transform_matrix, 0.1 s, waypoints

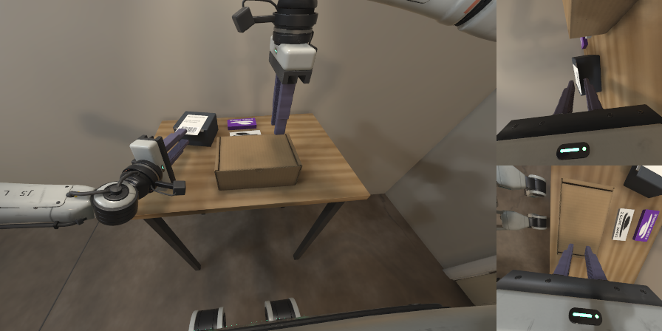R 491 -117 161, 0 0 -100, 100 -2 0, 30. L 574 148 80, 96 -24 -17, -17 4 -98, 24. Base. Head -6 47. Camera 150 -8 386, 68 -7 -73, -10 -99 0
right matrix: 0.017 1.000 0.000 0.491 1.000 -0.017 0.002 -0.117 0.002 0.000 -1.000 0.161; gripper: 0.030
left matrix: -0.241 -0.168 0.956 0.574 -0.971 0.040 -0.238 0.148 0.002 -0.985 -0.173 0.080; gripper: 0.024
base: 0.000 0.000 0.000
head: -0.103 0.813

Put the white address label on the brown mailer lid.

right matrix: 0.017 1.000 0.007 0.491 1.000 -0.017 -0.002 -0.117 -0.002 0.007 -1.000 0.161
left matrix: -0.235 -0.174 0.956 0.593 -0.972 0.038 -0.232 0.144 0.004 -0.984 -0.178 0.081
head: -0.106 0.812
